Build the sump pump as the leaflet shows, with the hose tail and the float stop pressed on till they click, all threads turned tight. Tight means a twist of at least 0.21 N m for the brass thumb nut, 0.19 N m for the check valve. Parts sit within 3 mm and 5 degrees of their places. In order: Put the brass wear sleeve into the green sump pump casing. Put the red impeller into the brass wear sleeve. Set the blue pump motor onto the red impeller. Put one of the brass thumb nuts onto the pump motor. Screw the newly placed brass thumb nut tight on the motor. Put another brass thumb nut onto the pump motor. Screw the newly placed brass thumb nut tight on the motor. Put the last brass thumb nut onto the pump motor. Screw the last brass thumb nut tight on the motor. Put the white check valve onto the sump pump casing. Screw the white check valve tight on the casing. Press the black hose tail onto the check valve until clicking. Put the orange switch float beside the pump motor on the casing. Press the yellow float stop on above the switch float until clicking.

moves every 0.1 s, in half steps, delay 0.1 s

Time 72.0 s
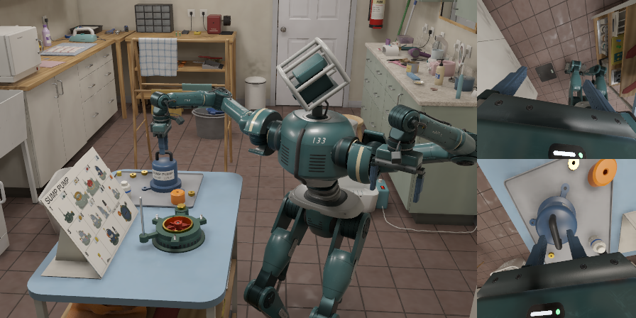C523 R423691723500600500486500401040e482648769 L606654553500600501420500560110e665632584

R500524500
R500516500
R500508500
hold
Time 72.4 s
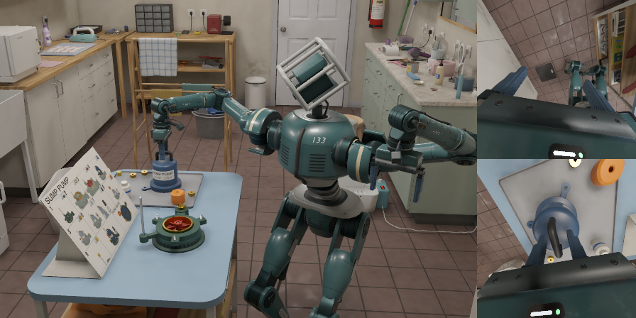C523 R423696723500600500486500401040e482648769 L606654553500600501420500560110e665632584

hold
R500500500500498500460
hold
hold
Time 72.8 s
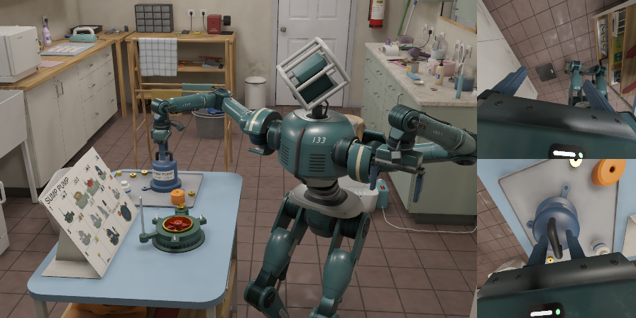C523 R423697723500600500487500401032e482648769 L606654553500600501420500560110e665632584

hold
hold
hold
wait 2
R499488497
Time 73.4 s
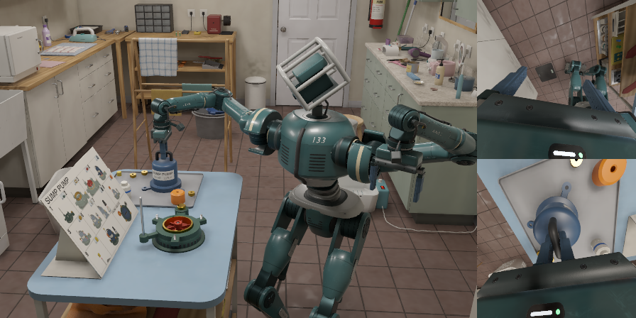C523 R423697723500600500486500401014e483648769 L606653553500600501420500560110e665632584

R501472496500498500500
R501452491499494502500
R506434485501492503500
R508416467501488503500e482488488
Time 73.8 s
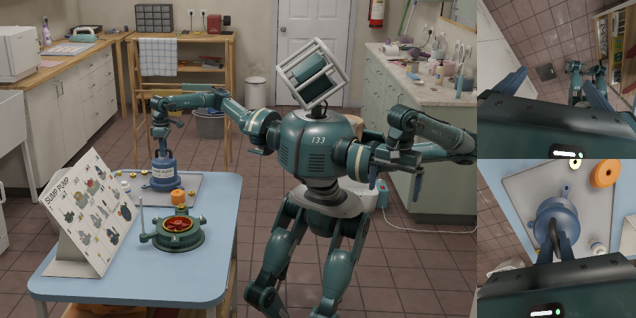C523 R423692722501600500490500401014e482648769 L605653553500600501420500560110e665632584

R512420447498482503500e480478484
R515434425493476507500e480468479
R519448409489472509500e477480480
R519456404486470510500
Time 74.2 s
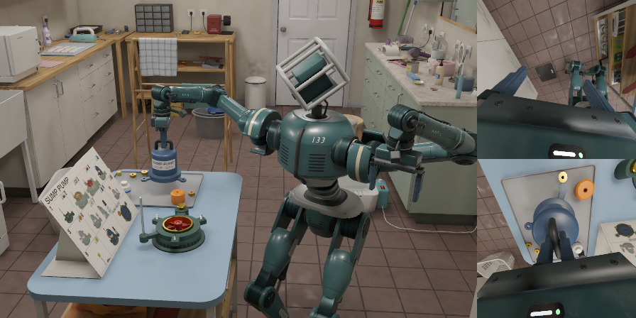C523 R426679709498600498505498400014e477643765 L605653553500600501420500560110e665632584

R519462404483470510500
R519468404484470509500
R522472404486468510500
R521476405487466508500
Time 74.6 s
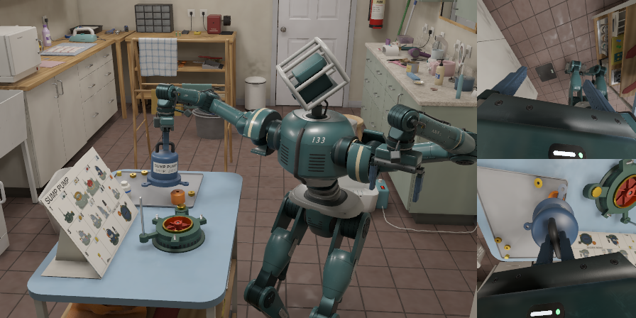C523 R430674690495599487525489404014e468647758 L605653553500600501420500560110e665632584

R522478406488466507500
R522480404489466505500e425574401
R523480402492464504500e435556393
R524482400494464505500e452526400
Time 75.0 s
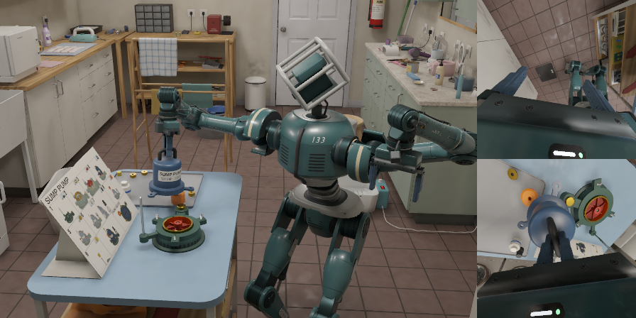C523 R435672669496598479550483415013e454660741 L605653553500600501420500560110e665632584

R527482400496466507500e463502405
R525486403504468505500e469484404
R524488412512470503500e474470403
R520488424521476502500e485462412 Le500500500
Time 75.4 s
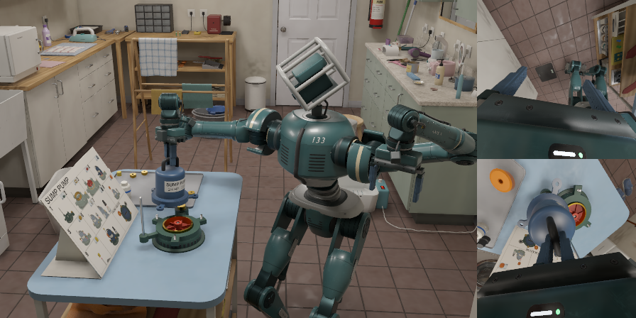C523 R441672645500598480573487433014e445663719 L605654553500600501420500560110e665632584

R519488433523480501500e493450421
R517492439522482503500e500450425
R516494441517484504500e505458428
R515496445509488501500e507468447
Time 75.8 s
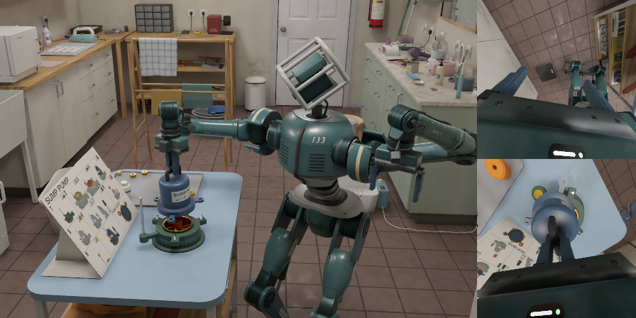C523 R445673630500600497583498444014e444654700 L605654553500600501420500560110e665632584

R513498453503490499500e508472464
R509500470e506480477
R507500483500496500500e503490488
R504494493e502496494
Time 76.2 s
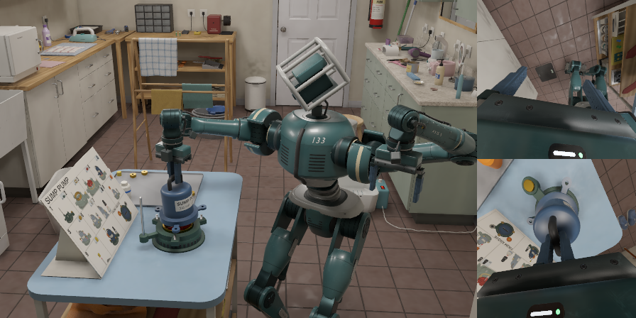C523 R447676620500600500586500449014e445649691 L605654553500600501420500560110e665632584

Re500496500
hold
hold
hold
hold
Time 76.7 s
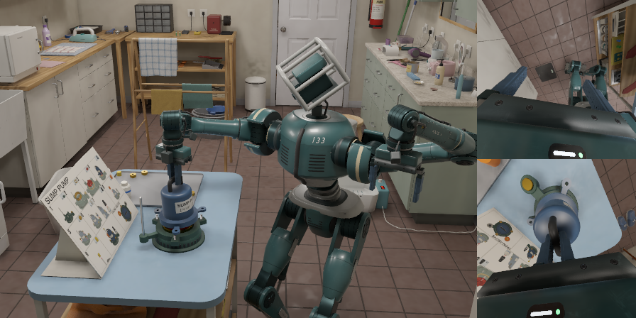C523 R447676620500600500587500450014e445649690 L605654553500600501420500560110e665632584

R503486502
R505484503
hold
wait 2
R498488499e502490501
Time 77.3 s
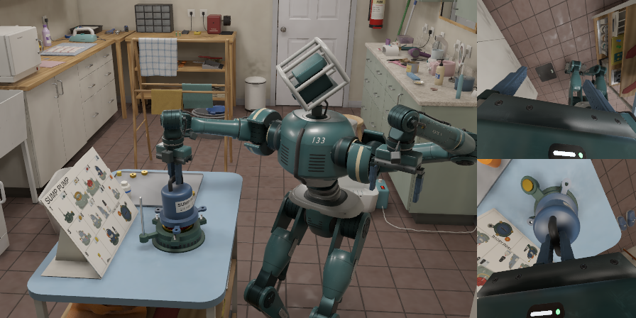C523 R448676620500600500587500450014e445648691 L605654553500600501420500560110e665632584

R497488498e503484499
R497488498e503486499
R497488498e503488499
R498492499e502488504
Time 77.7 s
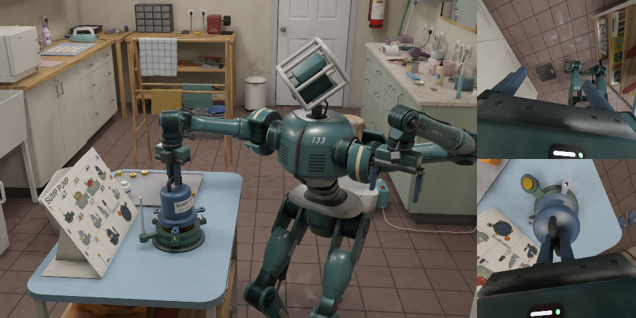C523 R447676620500600500587499450014e446647691 L605654553500600501420500560110e665632584

R501496498e502488504
R503498499e502488504
R503498502e501492506
R503498502e501494506
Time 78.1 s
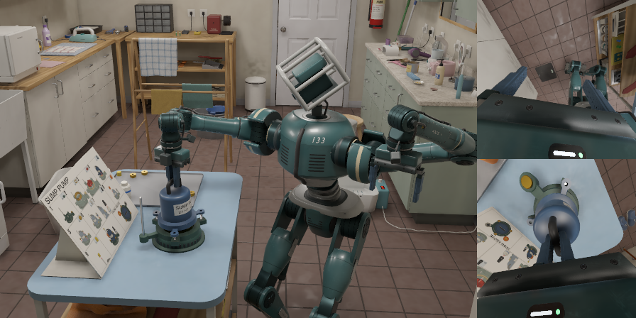C523 R446678619500600499587499450014e446645692 L605654553500600501420500560110e665632584

R502500501e501500503
R503500502499500502500e499502504
R504500505498500503500e498504513
R505502506496500502500e498502513
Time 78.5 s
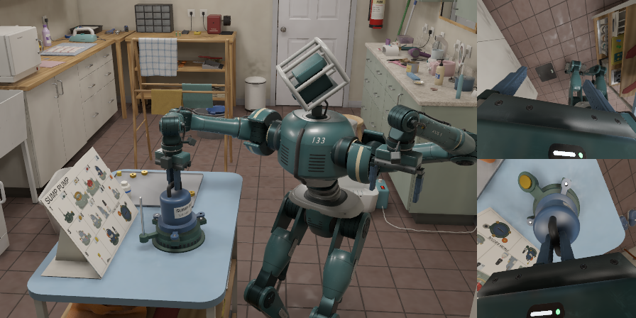C523 R447681620500600499587500450014e446646693 L605654553500600501420500560110e665632584

R505502506496500502500e498504513
R504498505e499504509
R502498504499500502500e499504509
Re499502504
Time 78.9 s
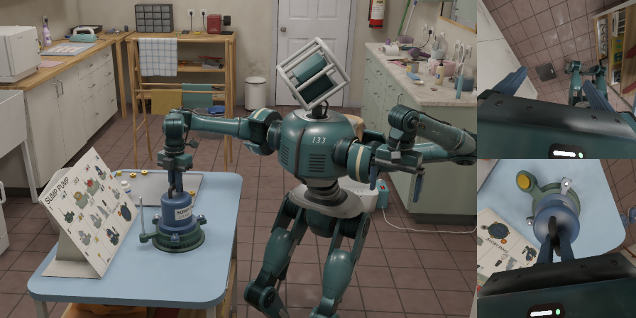C523 R447683621498600496587500450014e445647695 L606654553500600501420500560110e665632584

hold
hold
R502488501500500500500
hold
hold
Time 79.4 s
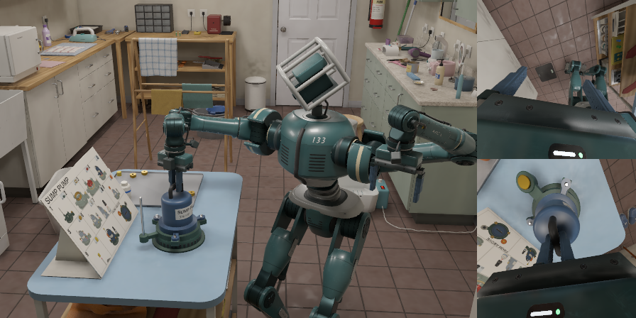C523 R448683621498600496587500450014e445647696 L605654553500600501420500560110e665632584

hold
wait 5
R502498501500500500522
hold
hold
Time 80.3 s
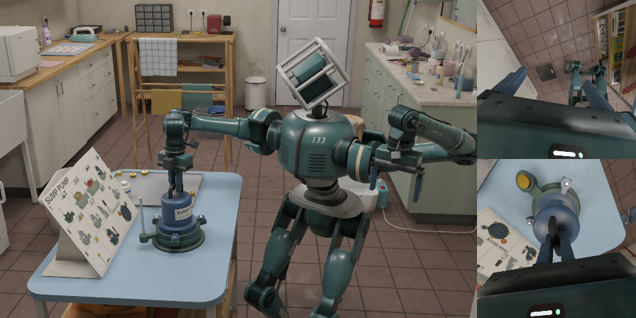C523 R448683621497600495587500450019e445648696 L606653553500600501420500560110e665632584

hold
hold
hold
hold
R500490500
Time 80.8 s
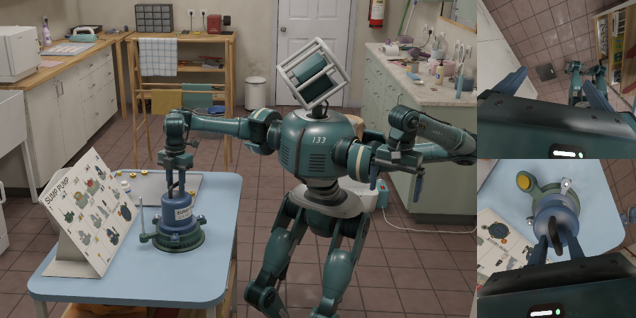C523 R448683621497600496587500450036e445647696 L606654553500600501420500560110e665632584

R499474502
R496454509
R491446523500500500503e504474515
R480468554498500499500e501488549
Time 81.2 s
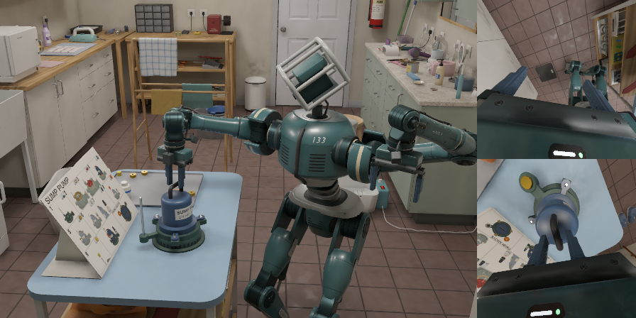C523 R447677622497600496587500450036e445645696 L606654553500600501420500560110e665632584

R467498584497500498500e499512584
R463518598497498498500
R463526598499496497500
R463530598
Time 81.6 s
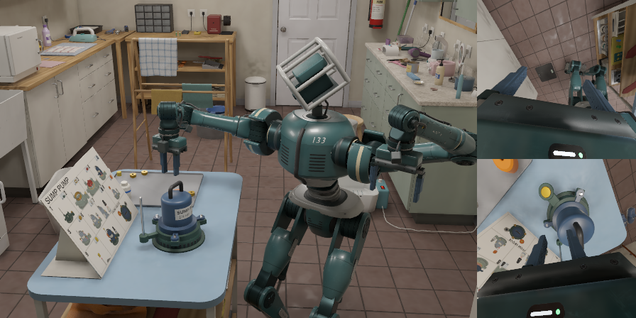C523 R441675638498600494587498450039e445647711 L605654553500600501420500560110e665632584

R463532598503498499500
R464532596506498499500
R464534596506496499500
R463536598506496499500
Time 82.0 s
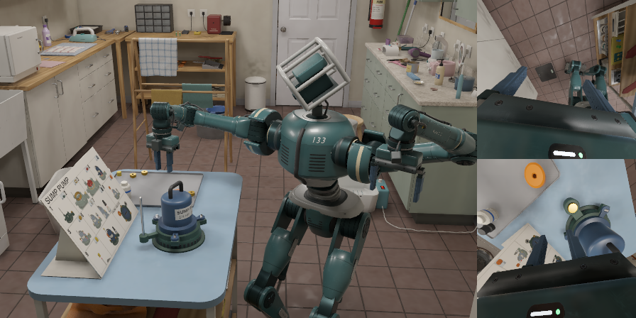C523 R432682659499600495588498452039e449653730 L606654553500600501420500560110e665632584

R463536598507498500500
R464536596508498498500
R465536597508496498500
R464536596508496498500
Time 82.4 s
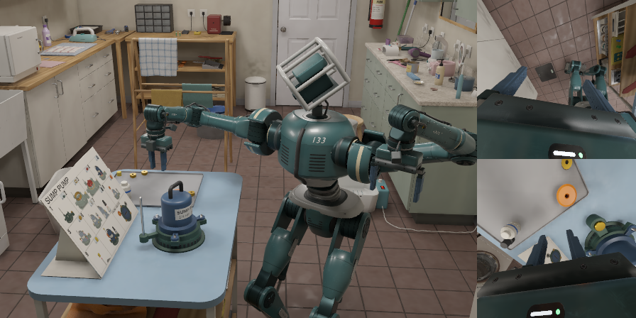C523 R423690681500600500589500454039e456658744 L606654553500600501420500560110e665632584

R464538596508496498500
R464538596509496497500
R464538596511498498500e524512526 Le502500501
R464538596509498497500
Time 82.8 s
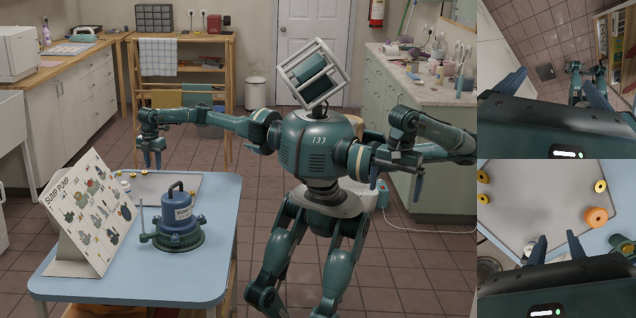C523 R415699702502600506590501457039e462661753 L606654553500600501420500560110e665632584

R464538596509496497500
R464538596509498497500
R465538595508498496500
R465540595508498496500
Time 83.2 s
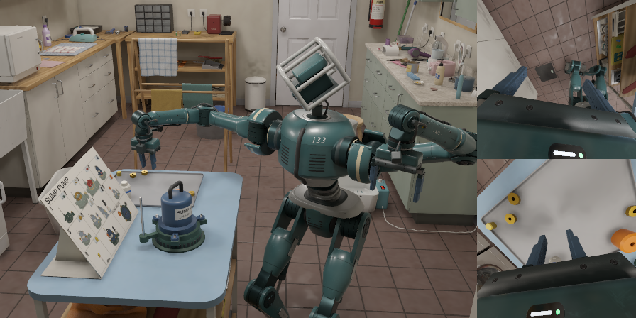C523 R406707724505599514591501459039e466662757 L606654553500600501420500560110e665632584

R466540593508498496500
R469538581
R474536567503498499500
R480530547
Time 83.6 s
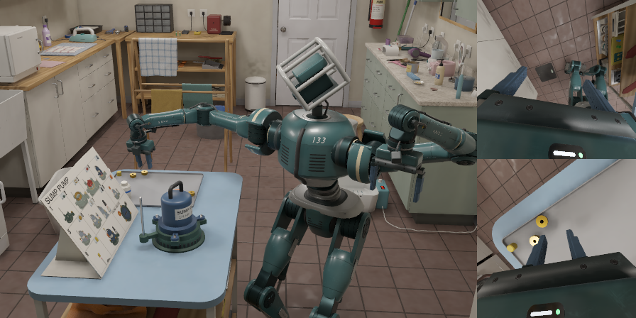C523 R399716744508598518592500460039e466661757 L606654553500600501420500560110e665632584

R486524527
R493514510502500501500
hold
R500500500
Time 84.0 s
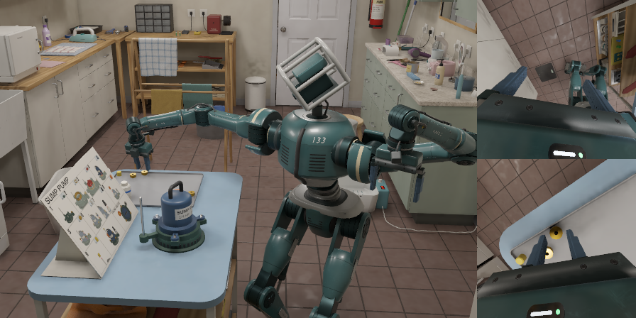C523 R396721751508598519592500461039e464661756 L606654553500600501420500560110e665632584

hold
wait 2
R498502499
R497502498
hold
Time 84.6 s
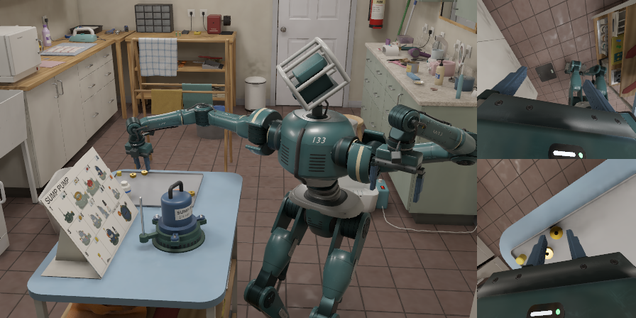C523 R396721751508598520592500461039e464661756 L606654553500600501420500560110e665632584

hold
hold
R502508501e502508501
R503516502498498499500
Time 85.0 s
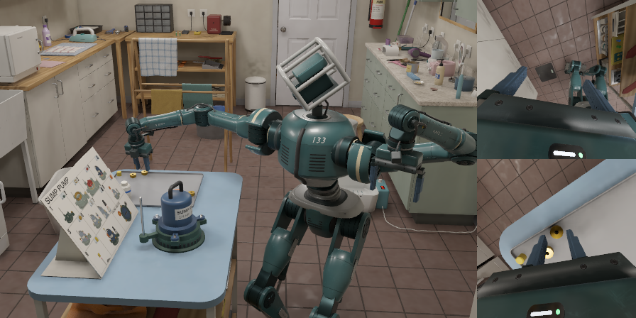C523 R395722750508598520592500461039e464661755 L606654553500600501420500560110e665632584

R502520504
R501520503
R500516500
R501512498
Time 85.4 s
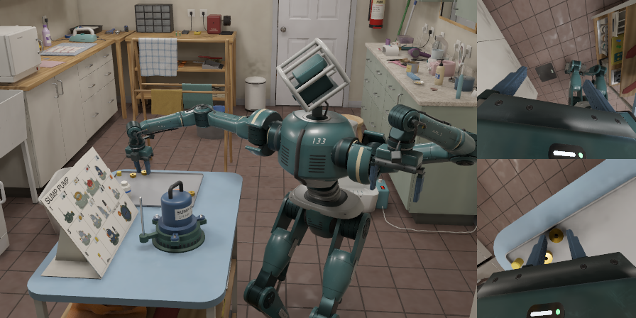C523 R396726751508598519592500462039e464662755 L606653553500600501420500560110e665632584

hold
hold
R499500502500500500479
hold
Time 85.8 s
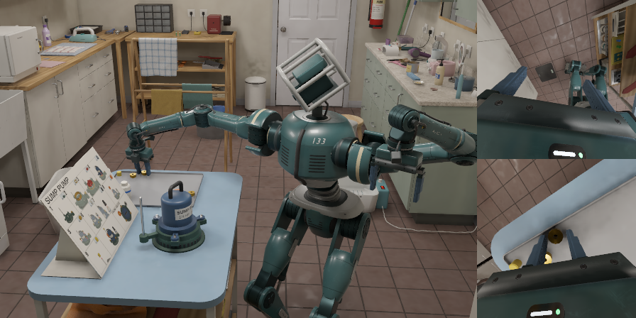C523 R396727751508598519592499462038e464662755 L606654553500600501420500560110e665632584

hold
hold
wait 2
R502486494
R501470484500498500500
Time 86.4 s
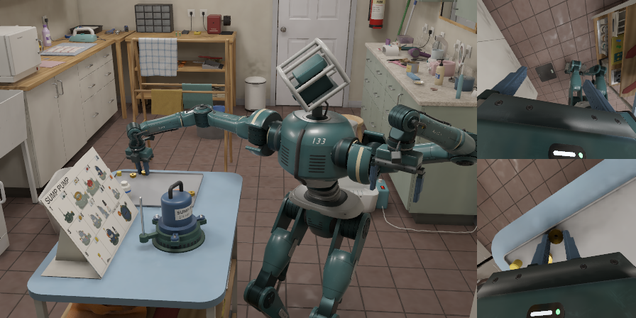C523 R396727751508598519592500462026e464662755 L606654553500600501420500560110e665632584

R504460462500496500500
R509458436499492502500
R512456419499488504500
R514454408499488504500
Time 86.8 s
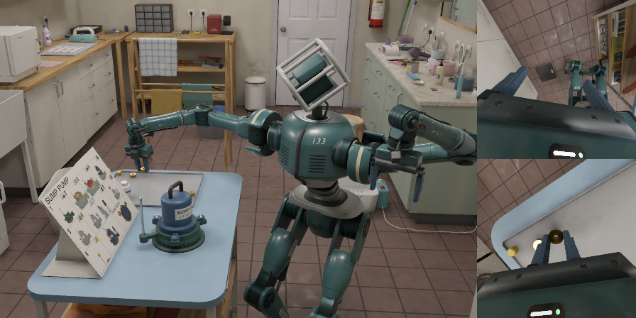C523 R397721745508598519593500464026e464662756 L606654553500600501420500560110e665632584

R516454402497486505500
R519454401493484507500
R520456403493482507500
R520456403494482505500
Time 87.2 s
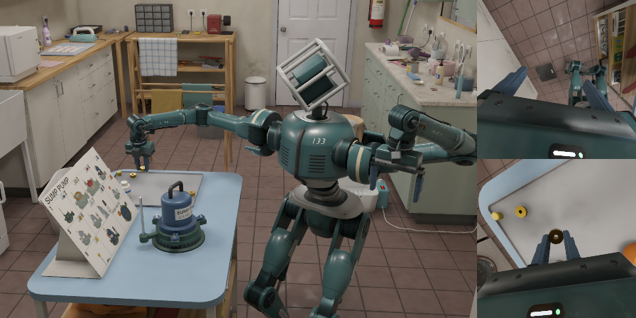C523 R401709722500599517597504475026e463661754 L606654553500600501420500560110e665632584

R520456403494480505500
R523456402491480506500
R524456400492480504500
R525456403493478503500e473486462
